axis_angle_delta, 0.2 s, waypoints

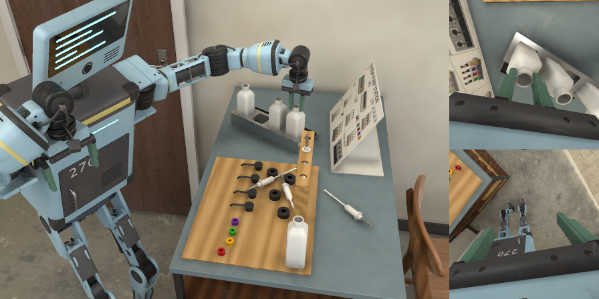R 318 -182 433, 0 0 -100, 0 -100 0, 110. L 340 741 185, -1 1 -100, -96 -29 1, 28. Base. Camera 1218 -591 1172, -55 58 -60, 74 67 -4

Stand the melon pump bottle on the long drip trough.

right position: -0.1 0.0 0.0; rotation: 0.63 -0.77 0.09 0.2
left position: 0.0 0.0 -0.1; rotation: -0.71 0.68 -0.20 0.1; gripper: 4.6
base: 0.0 0.0 0.0
